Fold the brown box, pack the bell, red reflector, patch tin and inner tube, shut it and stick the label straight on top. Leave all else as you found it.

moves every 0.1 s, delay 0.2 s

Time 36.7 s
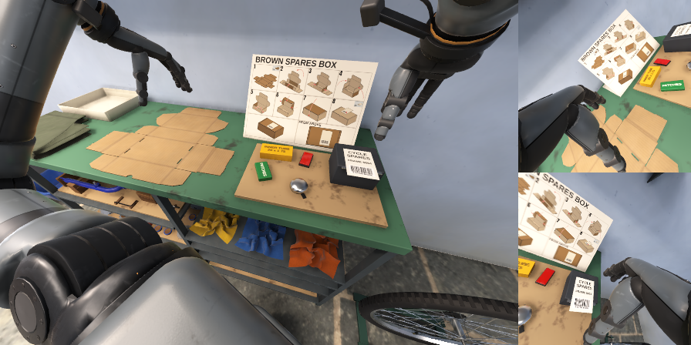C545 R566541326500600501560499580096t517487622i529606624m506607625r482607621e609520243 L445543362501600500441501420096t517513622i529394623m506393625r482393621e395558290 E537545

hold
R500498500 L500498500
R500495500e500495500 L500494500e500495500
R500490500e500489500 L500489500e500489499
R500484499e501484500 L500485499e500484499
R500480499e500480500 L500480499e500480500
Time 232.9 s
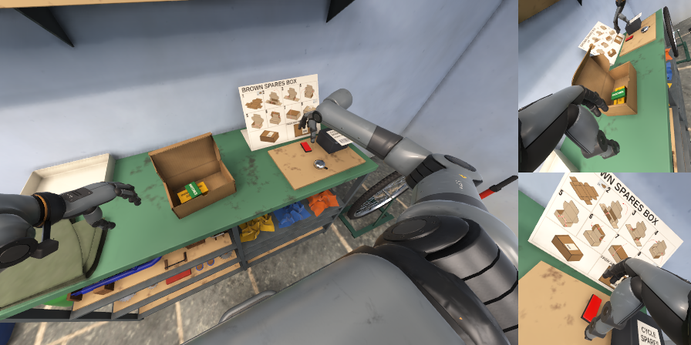C550 R561624416499600500473500596092t517493623i529601625m506601625r483601621e602576308 L412608304496599511460509409059t516491624i527416625m506415624r484416621e383559190 E476550

R500525501
R499513499
R499504499500500500500
hold
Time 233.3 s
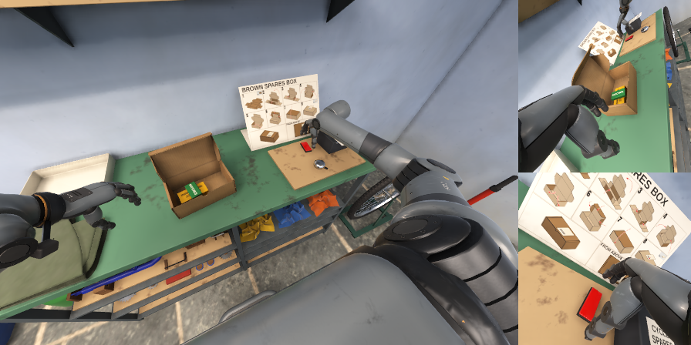C550 R564635419500600500473500596092t517493623i529601625m506601625r483601621e598581310 L412608304496599511460509409059t516491624i527416625m506415624r484416621e383559190 E476550

hold
hold
R497504500500506500500
R495511501500510500500
R496520501500508500500
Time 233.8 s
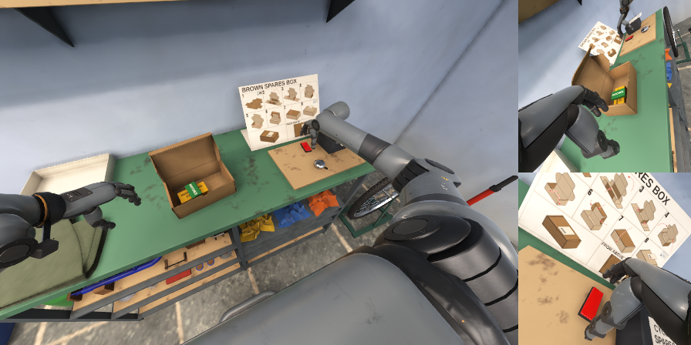C550 R564636419500600500473500596092t517493623i529601625m506601625r483601621e598581310 L412608304496599511460509409059t516491624i527416625m506415624r484416621e383559190 E476550

R498524501
R499522500
R500516500
R500508499
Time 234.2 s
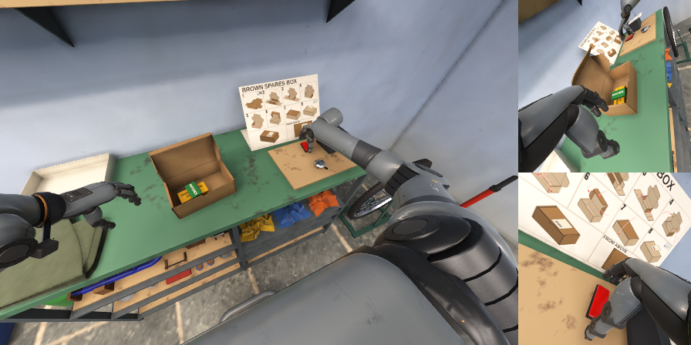C550 R563645419500600500484500599092t517493623i529601625m506601625r483601621e594586310 L412608304496599511460509409059t516491624i527416625m506415624r484416621e384559190 E476550

Rm500501500
hold
hold
Rt500504500i500498500m500497500r500498500
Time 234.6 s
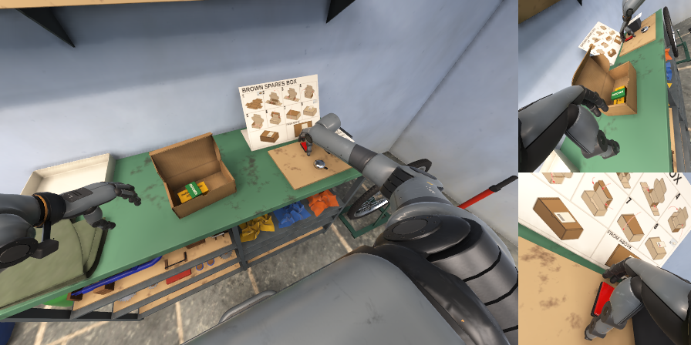C550 R563647420500600501484499599092t517493623i529601625m506602624r483601621e594587311 L412608304496599511460509409059t516491624i527416625m506415624r484416621e384559191 E476550

Rt500506500i500496500m500494500r500496500
Rt500506500i500496499r500496500
Rt500505500i500496500m500493501r500496500
Rt500506500i500495500r500496500
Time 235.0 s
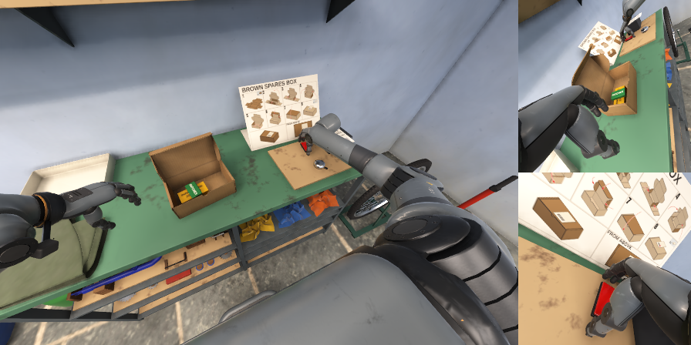C550 R563647420500600501484499599086t517497623i528597625m506601624r483598621e594587310 L412608304496599511460509409059t516491624i527416625m506415624r484416621e384559190 E476550

Rt500506500i499494500m500493501r500496500
Rt500506500m500494501r500496500
Rt500506500i500495500r500496500
Rt500506500i499495500m500494500r500496500
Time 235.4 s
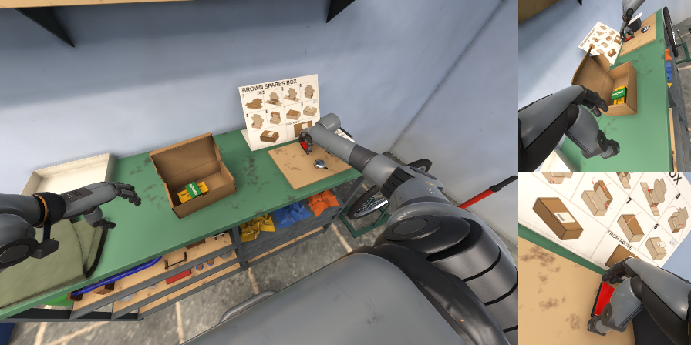C550 R563647420500600501484499599075t517503623i528590625m506599624r483592621e594587310 L412608304496599511460509409059t516491624i527416625m506415624r484416621e384559190 E476550

Rt500506500i499495500r500496500
Rt500501500i500500501r500495500
Ri500501500m500494501r500495500
Rm500494501r500495500
Ri500501500m500494501r500495500
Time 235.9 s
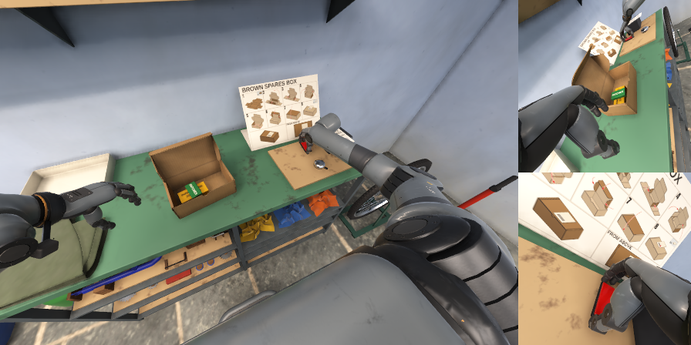C550 R562647420500600501484499599070t517505623i527588625m506595624r484586621e594587310 L412608304496599511460509409059t516491624i527416625m506415624r484416621e384559190 E476550

Rr500495500
Rr500495500
Rm500495500r500495500
Ri500501500r500495500
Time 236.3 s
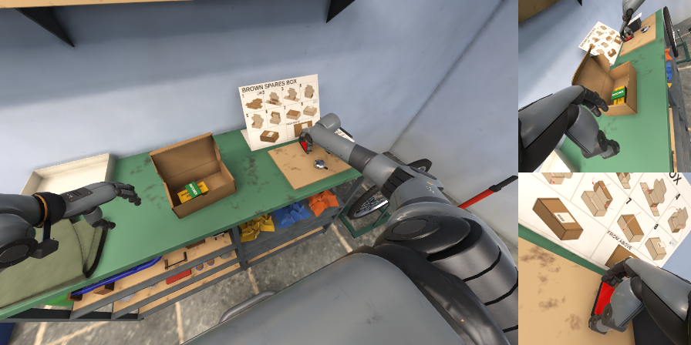C550 R562647420500600502484498599070t517505623i527590625m506593624r484581621e594587310 L412608304496599511460509409059t516491624i527416625m506415624r484416621e384559190 E476550

Rr500495500
Rt500506500i500499500m500499500r499510500
Rt501515500i500493500m500496500
Rt501524498i499488500m500493500
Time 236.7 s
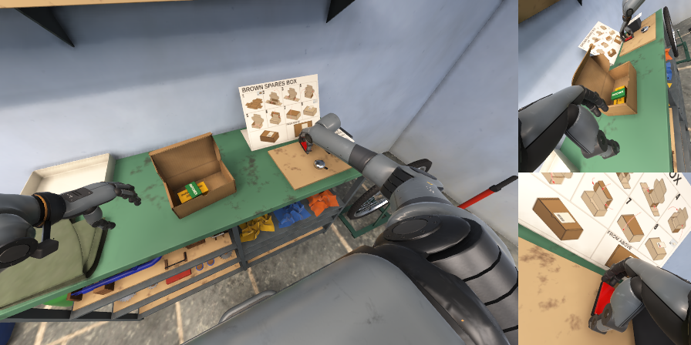C550 R562647420500600501484499599070t517505623i528590625m506593624r485574621e594587310 L412608304496599511460509409059t516491624i527416625m506415624r484416621e384559190 E476550

Rt502525498i499486500m500491500
R501505500t502524497i499484499m500490500r500499500
Rr500498500
Rt502517499i499488500m500492500
Rt502512499i499492500m500495500
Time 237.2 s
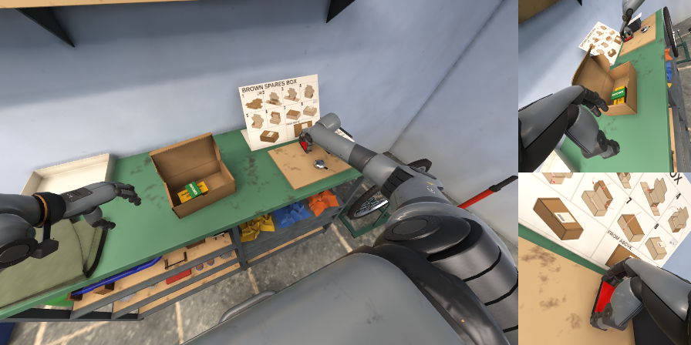C550 R563647420500600501484499599064t516510624i527589625m506591624r484584621e594587311 L412608304496599511460509409059t516491624i527416625m506415624r484416621e384559190 E476550

Rt502506500i500495500m500497500
hold
hold
Rt501508500
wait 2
R501488499e506492501
R500470499e511484500
R497451498
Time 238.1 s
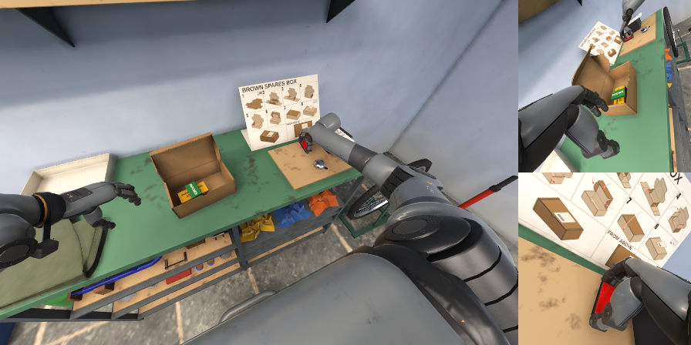C550 R563646420500600500484500599066t517508623i527589625m506591624r484584621e594587310 L412608304496599511460509409059t516491624i527416625m506415624r484416621e384559190 E476550

R492443492500499500500t501509500
R478452479500498500500
R463469466499496500500t501511499i500493500m500496500
R455485458499495500500t501512499i499492500
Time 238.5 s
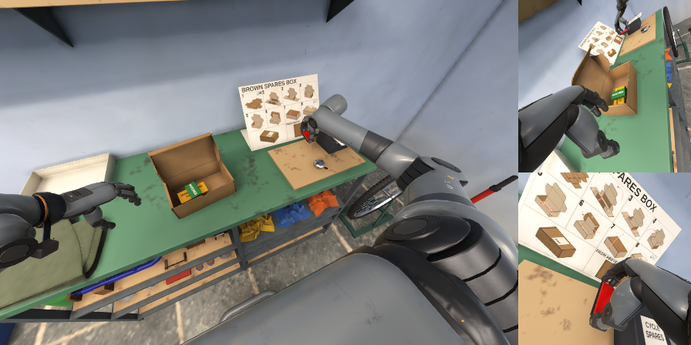C550 R558624415500600501482499598065t517509624i527589625m506591624r484584621e601578309 L412608304496599511460509409059t516491624i527416625m506415624r484416621e383559190 E476550

R452494455499495500500t501513499
R451499455499495500500t501514499i499491500m500495500r500499500
R450499455499495500500t501515499i499490500m500494500e500505498
R451499455499495500500t501517499i499489500
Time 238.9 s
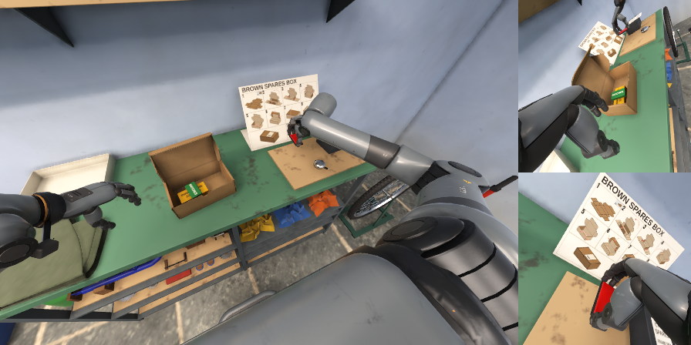C550 R540620399500600501476500597064t517509623i527589625m506591624r484584621e605577305 L412608304496599511460508409059t516491624i527416625m506415624r484416621e383559190 E476550

R452499455500495500500
R451500455500495500500t501519498i499488500m500494499
R452499455499495500500
R451498455499495501500t502519498i499488500m500493500
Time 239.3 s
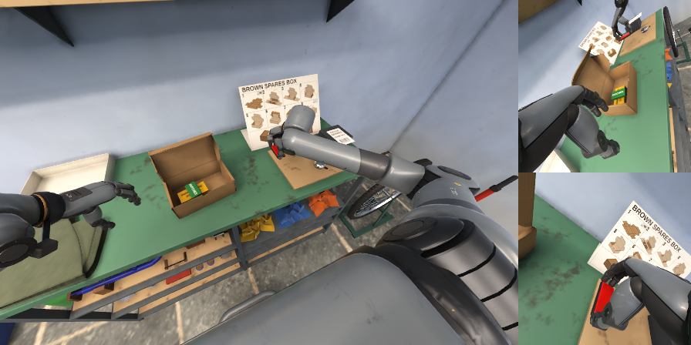C550 R519619379501600501470499595062t516511624i527588625m506590625r484583621e603581305 L412608304496599511460509409059t516491624i527416625m506415624r484416621e383558190 E476550

R450499456499495501500t503520498i499487500m500492500
R449499459500495500500t503521497e469515515
R447499461500494500500t503522497i499486499m500492499
R446500465499494500500t502524496i499485499
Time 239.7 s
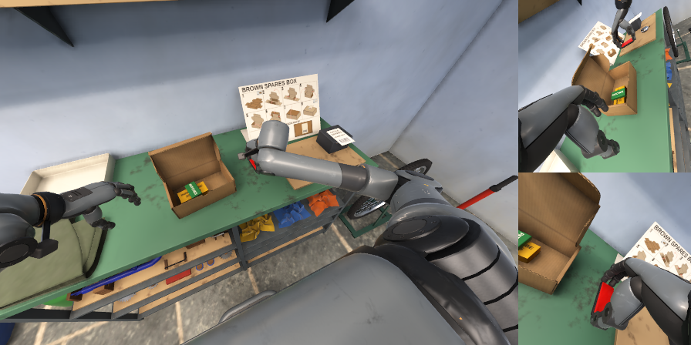C550 R495619357500600501462500592062t516511624i527587625m506590625r484583621e590590310 L412608304496599511460508409059t516491624i527416625m506415624r484416621e383558190 E476550

R444500467499493500500
R441500471500493500500
R440502476500493501500e446505512
R439507491500493501500e448499511
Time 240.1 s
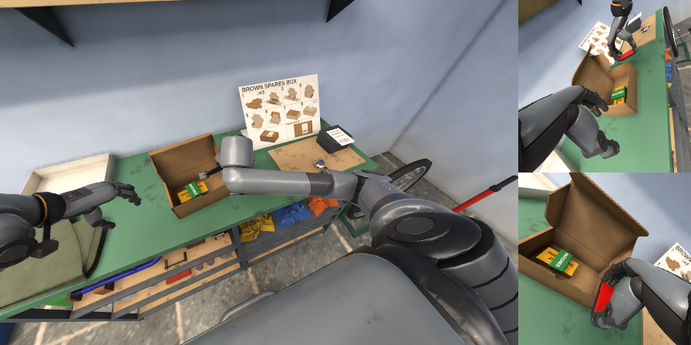C550 R470619342501600500453500588061t516511623i527587625m506590625r484583621e569596317 L412608304496599511460508409059t516491624i527416625m506415624r484416621e383559190 E476550

R441512506500493501500
R450515514500494501500
R462518516500495501500
R477526514
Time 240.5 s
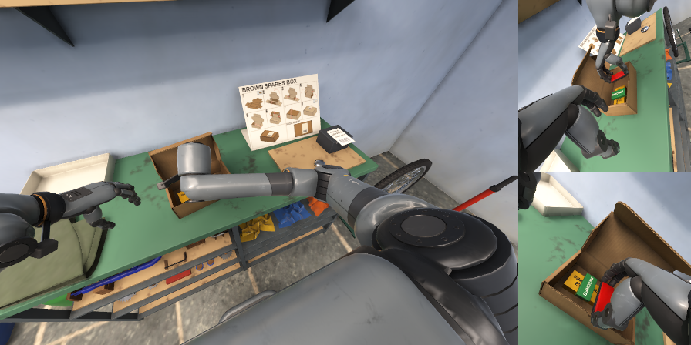C550 R447623341501600500445500584061t516511623i527587625m506590625r484583621e552596320 L412608304496599511460509409059t516491624i527416625m506415624r484416621e384558190 E476550

R490532512
R497528508500500501500
R501519504t504524496m500491499
R501511502
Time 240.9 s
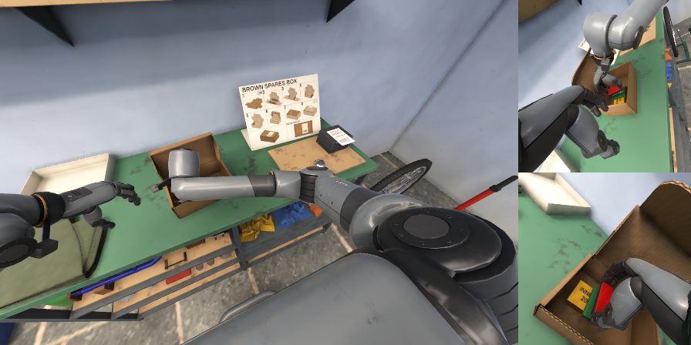C550 R438635346501600500442501582061t516511623i527587625m506590625r484583621e542597318 L412608304496599511460509409059t516491624i527416625m506415624r484416621e384558190 E476550

R501506501
hold
R501502500
hold
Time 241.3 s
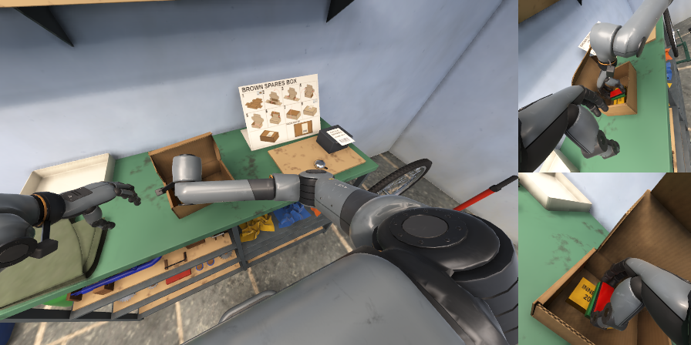C550 R438638347500600500442500582061t517511623i527588625m506590624r484583621e542598317 L412608304496599511460509409059t516491624i527416625m506415624r484416621e383558190 E476550

hold
Rt502518498i499488500m500494500
Rt501506500i500496500m500498500
R501501500t500499500i500501500m500501500r500501500
Rt500499500i500501500m500501500r500502500
Rt500499500i500502500m500502500r500503500
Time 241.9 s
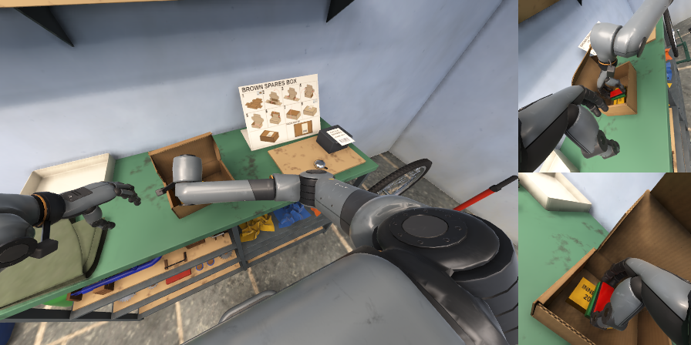C550 R438638347500600500442500582063t517510624i527588625m506590624r484583621e543598317 L412608304496599511460509409059t516491624i527416625m506415624r484416621e383558190 E476550

Rt500498500i500502500m500502500r500503500
Rt500493500i501506500m500506500r499507500
Rt500487500i501510500m500511500r499510500
Rt500490500i501507500m500508500
Rt500495500i500501500m500502500
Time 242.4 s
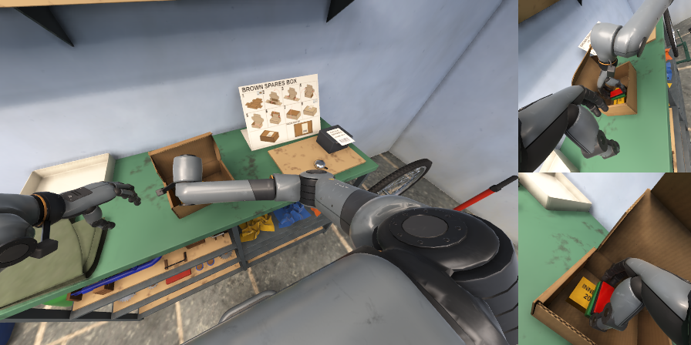C550 R438638347500600500442500582070t517507624i528592625m506594624r484588621e543598317 L412608304496599511460509409059t516491624i527416625m506415624r484416621e384558190 E476550

Ri500496500m500497500
Rm500495500
R500499500i500499500m500496500
hold
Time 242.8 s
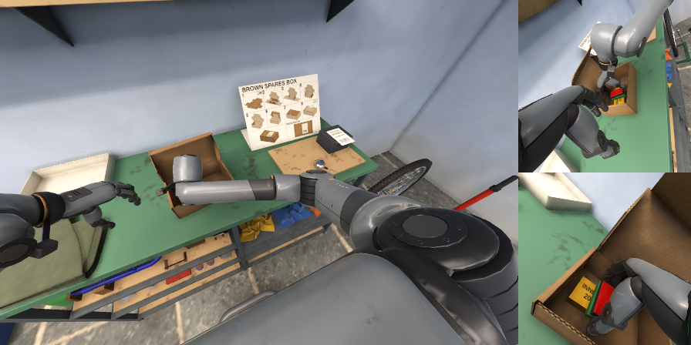C550 R438638347500600500442500582085t517497624i528597625m506600624r483596621e543598317 L412608304496599511460509409059t516491624i527416625m506415624r484416621e384558190 E476550

R500496500
R500486500e500493505
R501477499
R502475496
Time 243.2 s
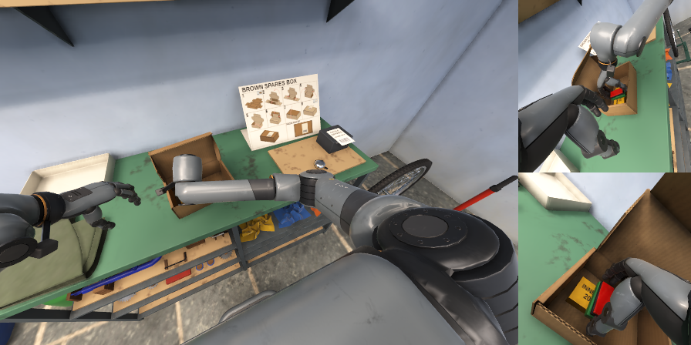C550 R438637347500600500442500582083t517497624i528596625m506596624r483596621e543598317 L412608304496599511460509409059t516491624i527416625m506415624r484416621e384558190 E476550

R506477493500501500500
R518479489500503500500
R532481486500505500500
R548483484500507499500
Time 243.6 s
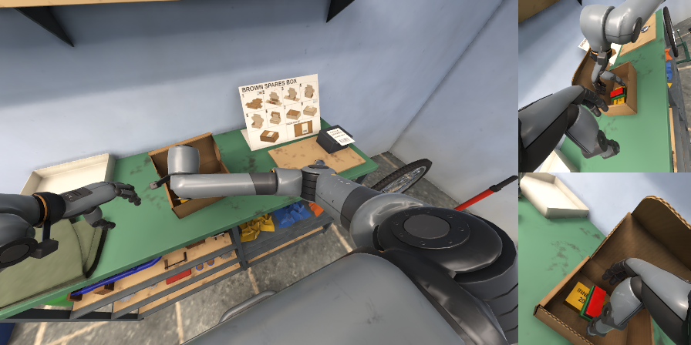C550 R440626344500600500443500582083t517497624i528596625m506596624r483596621e546595319 L412608304496599511460509409059t516491624i527416625m506415624r484416621e384559190 E476550

R558486487500508499500e545504495
R561491502499509500500e551499494
R562496517499509499500
R560499526499508499500
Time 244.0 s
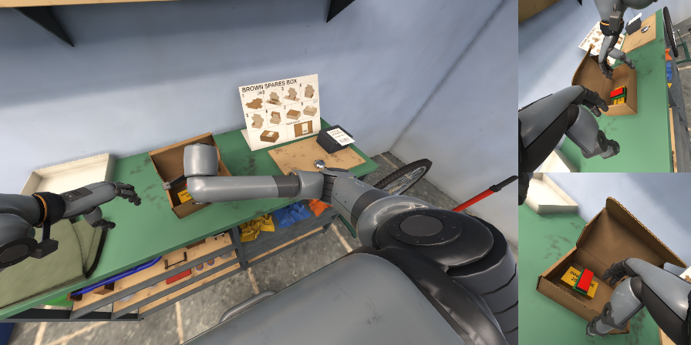C550 R461619339499600501453499588083t517497624i528596625m506596624r483596621e565597318 L412608304496599511460509409059t516491624i527416625m506415624r484416621e383559190 E476550

R559501531500508499500
R559502530500507499500
R559501529500507499500e547481482
R560501527500508499500
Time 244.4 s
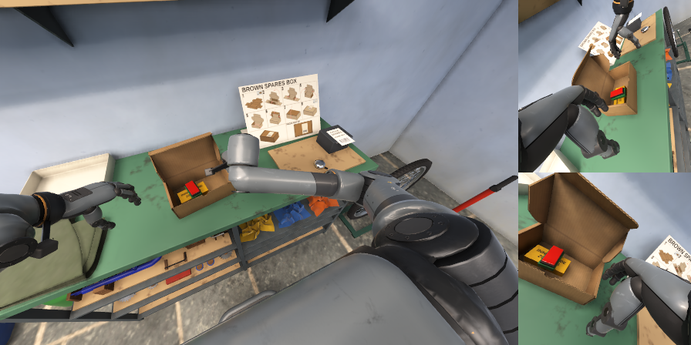C550 R484619349499600500463500593083t517497624i528596625m506596624r483596621e582594313 L412608304496599511460509409059t516491624i527416625m506415624r484416621e384559190 E476550

R561503526500508499500
R560503525500507500500
R560503525500507500500
R561503525500507499500
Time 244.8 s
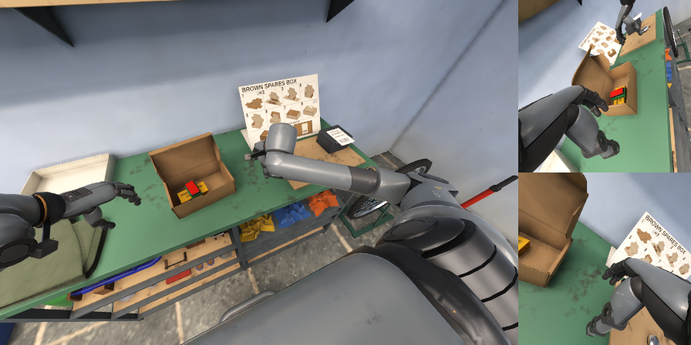C550 R511620362500600500473500596083t517497624i528596625m506596624r483596621e601586304 L412608304496599511460509409059t516491624i527416625m506415624r484416621e383559190 E476550

R562503526500507499500e524476477
R561503526500507500500e519478480
R561503525501508500500e515483481
R560503525501508499500
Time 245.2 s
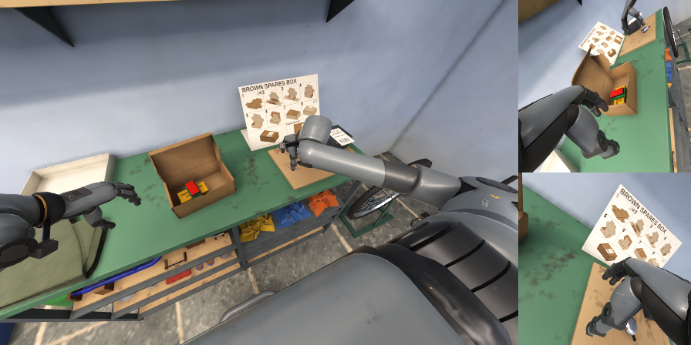C550 R537621373500600500483500599083t517497624i528596625m506596624r483596621e614576293 L412608304496599511460509409059t516491624i527416625m506415624r484416621e383559190 E476550

R559504524500507499500
R551511521500506500500
R540519517500505500500
R523528509
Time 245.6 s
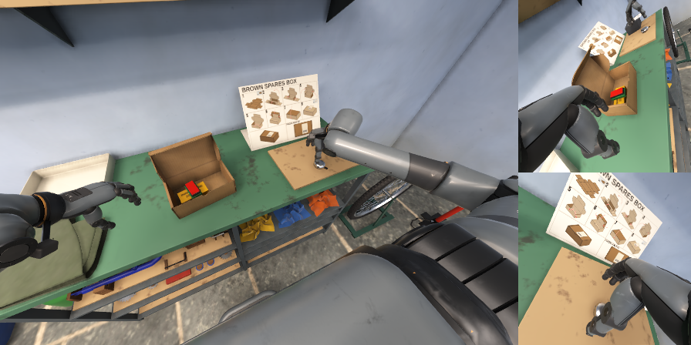C550 R564622384500600500494500600083t517497624i528596625m506596624r483596621e619570286 L412608304496599511460509409059t516491624i527416625m506415624r484416621e383559190 E476550

R509533503
R501523500
R499510500
R499503500
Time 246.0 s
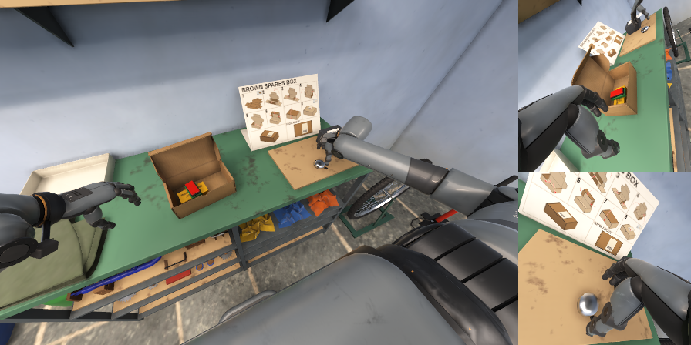C550 R575635389500600499498501600083t517497624i528596625m506596624r483596621e618576285 L412608304496599511460509409059t516491624i527416625m506415624r484416621e383559190 E476550

hold
hold
hold
Rt500499500i500501500m500494499r500499500
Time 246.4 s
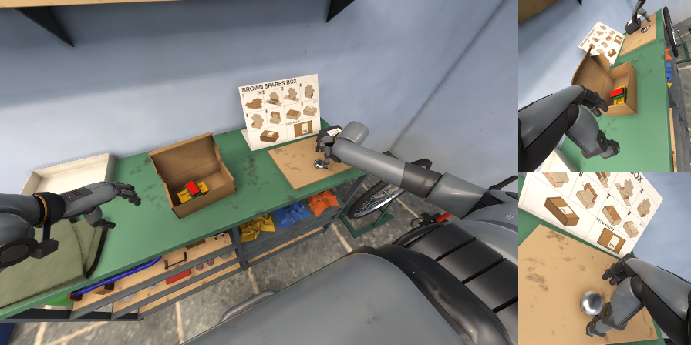C550 R575636389500600500498500600083t517497624i528596625m506596624r483596621e618576285 L412608304496599511460509409059t516491624i527416625m506415624r484416621e383559190 E476550

Rt500496499i500504500m500474492r502482498
Rt501493499i501507500m500454472r504455481
Rt501491498i501507499m500458457r504449457
Rm500476465r502467452
Rt500497499r500489470
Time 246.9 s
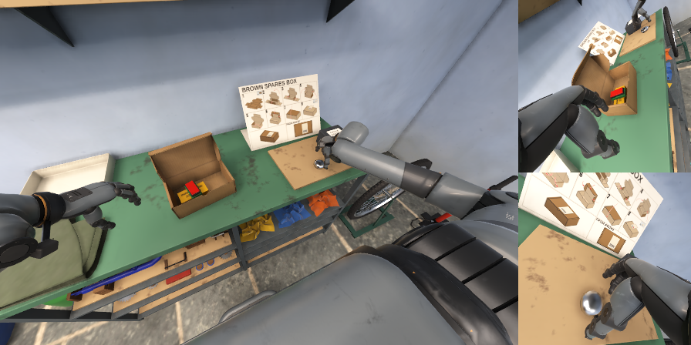C550 R575636389500600500498500600071t517490623i529604624m506551597r487551601e618576285 L412608304496599511460509409059t516491624i527416625m506415624r484416621e383559190 E476550

Ri500503499m500498493
Rm500500495r500500494
hold
hold
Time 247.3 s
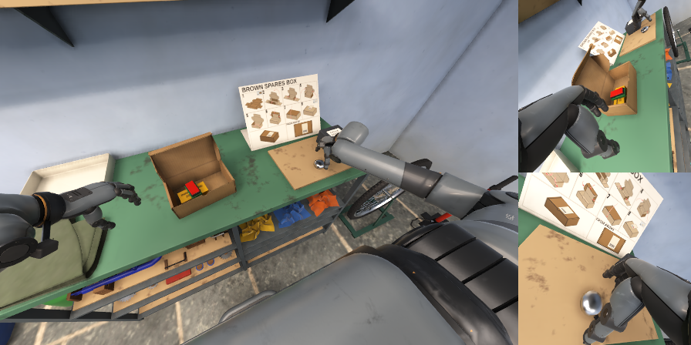C550 R575636389500600500498500600069t517487622i529603625m506544578r487540571e618576285 L412608304496599511460509409059t516491624i527416625m506415624r484416621e383559190 E476550

hold
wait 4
R500505499t500512502i500495501
R500509499t500516500i499489501
R500510499t500517495i499489500
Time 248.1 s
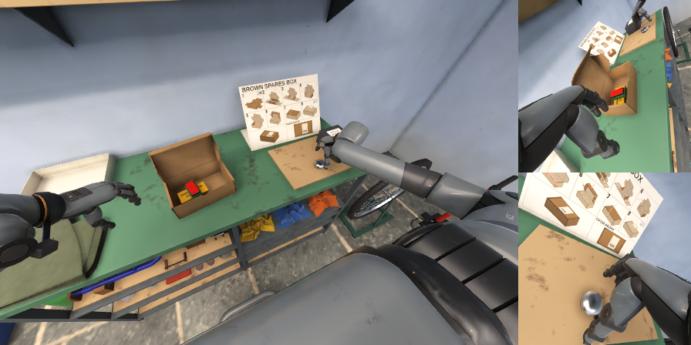C550 R575636389500600500498500600070t517488622i529604624m506544575r487540567e618577285 L412608304496599511460509409059t516491624i527416625m506415624r484416621e383559190 E476550

R500509499t499509496i499492499
R499510499t500504495i500492493
R499510499t500505498i500498500m500500499
R500510499t500511498i499492502m500500497r500500498e499503500
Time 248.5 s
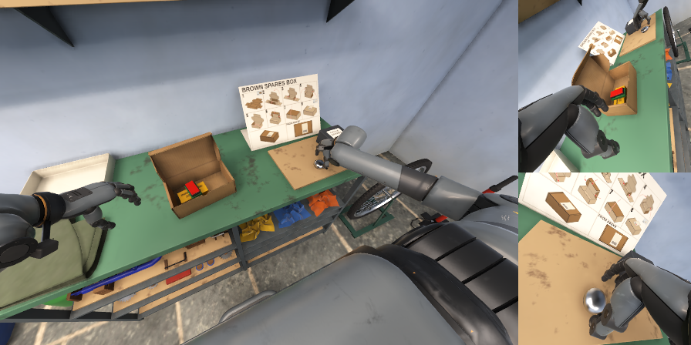C550 R575641389500600500498500600045t517506619i528590625m506544575r487540567e617579284 L412608304496599511460509409059t516491624i527416625m506415624r484416621e383559190 E476550

R500510499t500500499i500499496m500499500r500500501e499503500
R500509499t500502500i500494497m500499500r500500499e498504500
R499509500t500507500i499491497m500500498r500500498e498505500
R500508500t500496500i500502497m500500501r500500501
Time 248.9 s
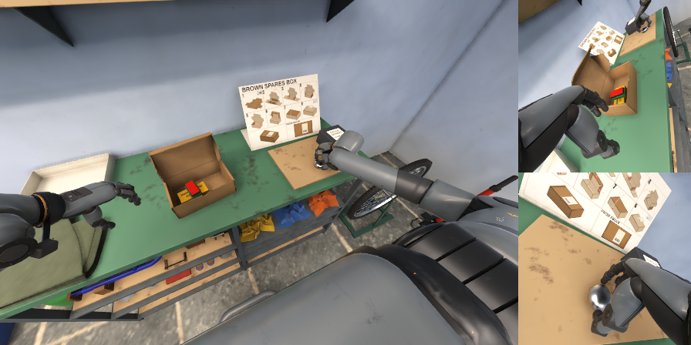C550 R575646388500600500498500600035t517512617i527583622m506544574r487540566e616581284 L412608304496599511460509409059t516491624i527416625m506415624r484416621e383558190 E476550

R500507500t500498500i500501499m500500501r500500501
R500506499t500502500i500498500m500500498r500501498
Rt500496500i501505500m500500501r500500501
Ri501507499r500500501
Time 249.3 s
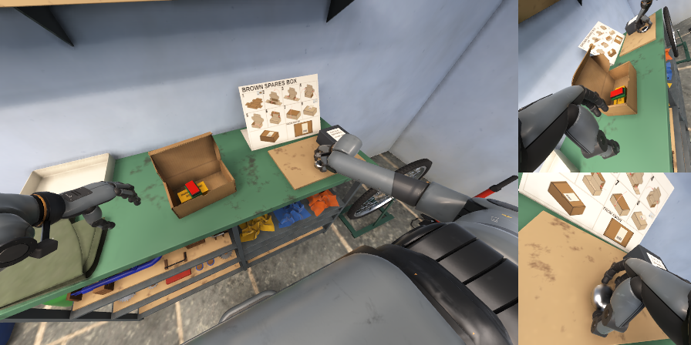C550 R575648389500600500498500600034t517511617i527580619m506543574r487540566e616582285 L412608304496599511460509409059t516491624i527416625m506415624r484416621e384558190 E476550

Ri501508499
Rt500500497i500503496
R501505499t500503493i500497493
R501505499
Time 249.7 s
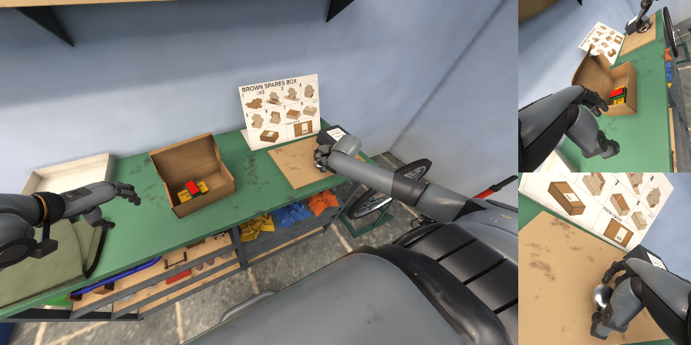C550 R575648389500600500498500600038t517509617i527583618m506543575r487540566e616582285 L412608304496599511460509409059t516491624i527416625m506415624r484416621e383558190 E476550

R501505500t500505494i499495495
R500504500t500505496i499495497
R500505499t500505498i499495498
R500506499t500501500i500499500m500501501
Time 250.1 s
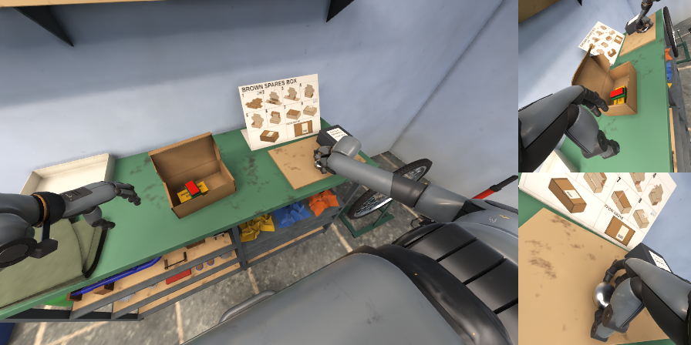C550 R575649388500600500498500600032t517513610i527579611m506543575r487540566e616583284 L412608304496599511460509409059t516491624i527416625m506415624r484416621e383558190 E476550

Rt501504500i500496499m500500499r500500498
R500506499t500508499i499492498m500500497r500500497
Rt500509499i499491498
Rt500511498i499490497m500500497r500500497
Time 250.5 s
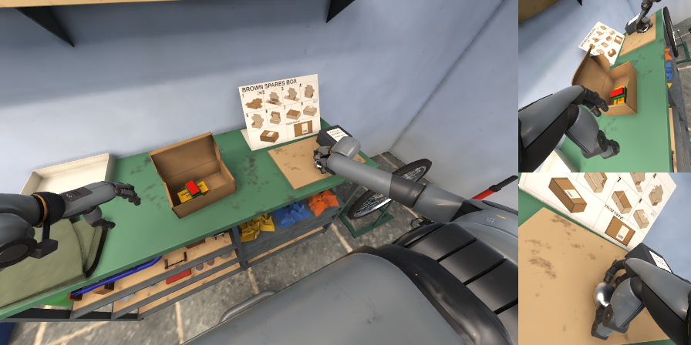C550 R575650389500600500498500600029t517515608i527577609m506544573r487540565e615584285 L412608304496599511460509409059t516491624i527416625m506415624r484416621e384558190 E476550

Rt501510498m500500497r500500497
Rm500500497
Rm500500497r500500497
hold
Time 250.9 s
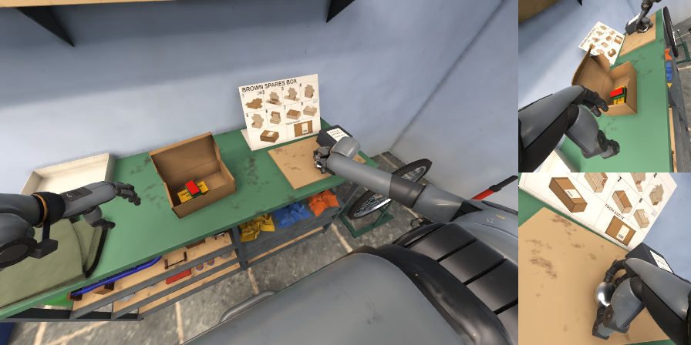C550 R575650389500600500498500600028t516516607i527577609m506544569r487540562e615584285 L412608304496599511460509409059t516491624i527416625m506415624r484416621e384558190 E476550

R501502500m500500497r500501497
R501489500
R500471500
R497451499m500501498r500501499
